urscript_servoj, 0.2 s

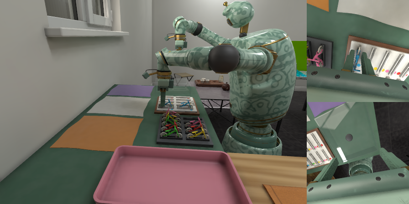R joints 139 25 -98 101 -97 110 -141, 494 -75 198, 0 0 -100, 0 -100 0, 110. L joints 120 56 -104 106 125 -104 87, 542 295 44, 1 4 -100, 9 -100 -4, 19. Torso joints 150. Base. Camera 441 1092 346, 17 -92 -35, -98 -18 1
servoj([2.4256, 0.4287, -1.7055, 1.7587, -1.7016, 1.9188, -2.4636]) # right
rq_move(0) # right
servoj([2.0954, 0.9755, -1.8082, 1.8520, 2.1884, -1.8071, 1.5130]) # left
rq_move(211) # left
set_torso([0.150])
set_base([0.000, 0.000, 0.0000])

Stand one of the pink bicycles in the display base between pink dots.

servoj([2.1388, 0.9757, -1.8055, 1.8507, 2.2410, -1.8501, 1.5277]) # left
set_base([0.000, 0.000, -0.0001])
